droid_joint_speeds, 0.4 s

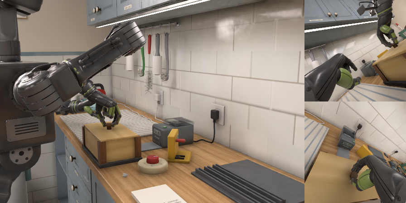R joints 118 0 -107 119 -94 96 -31, 357 5 124, 5 -1 -100, 81 -58 5, 17, tips 15 32 123, 24 63 125, 7 65 124, -10 43 56, -22 42 51. L joints 93 77 -126 109 46 40 27, 454 210 116, 48 -69 -54, -30 45 -84, 11, tips 15 -28 124, 16 -65 125, 6 -43 74, -10 -40 66, -21 -39 59. Torso joints 439. Base. Camera -213 -994 406, 61 77 -17, 78 -62 -1

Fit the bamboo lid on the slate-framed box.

[0.02, 0.02, 0.03, 0.01, 0.03, 0.01, -0.01, 0.98, 0.000, 0.000, 0.000, 0.000, 0.000, 0.000, 0.000, 0.000, 0.000, 0.000, 0.000, 0.000, 0.000, 0.000, 0.000, 0.00, 0.00, 0.00, 0.00, 0.00, 0.00, 0.00, 0.89, 0.000, 0.000, 0.000, 0.000, 0.000, 0.000, 0.000, 0.000, 0.000, 0.000, 0.000, 0.000, 0.000, 0.000, 0.000, 0.000, 0.000, 0.000, 0.000]
